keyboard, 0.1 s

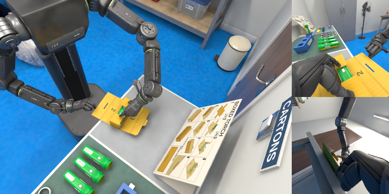R -201 911 487, 85 47 -23, 52 -81 27, 0, tips 18 37 67, 15 39 104, 5 37 63, -8 33 56, -18 33 50. L -43 852 457, -41 86 30, 48 -8 88, 52, tips 15 7 102, 13 -78 106, 5 -37 62, -8 -34 56, -18 -33 50. Base. Camera 917, 6 84 53, 100 -8 0

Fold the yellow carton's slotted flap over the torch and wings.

R> d3 r10 s2 L> x1 thumb 2 0 1
